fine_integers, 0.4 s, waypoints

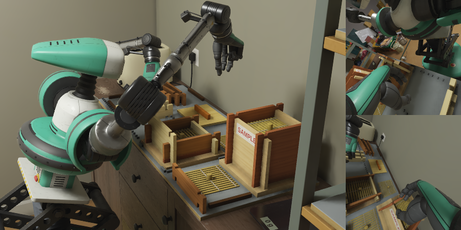R 497 -248 380, -1 1 -100, 82 57 0, 31, tips 15 24 124, 24 70 125, 6 69 125, -10 40 66, -21 39 59. L 421 143 153, 13 -1 -99, 52 85 6, 33, tips 15 -23 124, 23 -71 125, 6 -71 126, -10 -40 66, -22 -39 59. Base. Camera -234 -1419 842, 39 82 -41, 90 -43 0
49682,-24779,38000,-14517,-27778,-31,3081,1498,2382,12431,2362,6999,12549,594,6927,12534,-1014,3992,6601,-2102,3899,5926,42147,14271,15334,8145,28990,374,3251,1504,-2323,12432,2343,-7077,12511,601,-7070,12574,-981,-4022,6582,-2168,-3893,5924,0,0,0

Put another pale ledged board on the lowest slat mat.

49698,-24782,37948,-14516,-27774,-17,3116,1509,2369,12432,2359,7005,12547,592,6945,12540,-1026,4006,6547,-2065,3899,5922,44227,22632,11143,1057,31228,1318,3289,1520,-2320,12434,2341,-7084,12509,598,-7077,12570,-984,-4036,6586,-2090,-3957,5943,-10,5,0
